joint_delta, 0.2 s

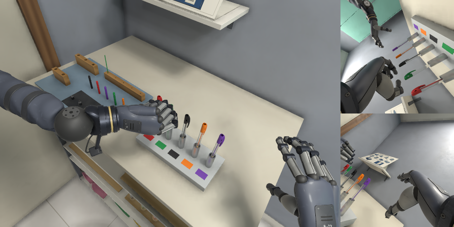R joints 12 61 -40 93 27 38 29, 543 -254 180, 67 61 -42, 31 29 91, 96, tips 15 -12 123, 21 106 124, 4 106 125, -13 107 122, -28 104 102. L joints 38 39 -80 118 -42 -43 3, 522 29 182, 99 6 -10, -6 100 0, 8, tips 18 -30 106, 18 -63 108, 6 -43 74, -10 -40 66, -21 -39 60. Torso joints 815. Base. Camera 214 -182 553, 58 38 -72, 61 -79 8

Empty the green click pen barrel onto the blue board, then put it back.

R500499500499500500500500t500500500i500500500m500500500r500500500l500500500 L474488490454429512554500t500500500i500500500m500500500r500500500l500500500 B500500500
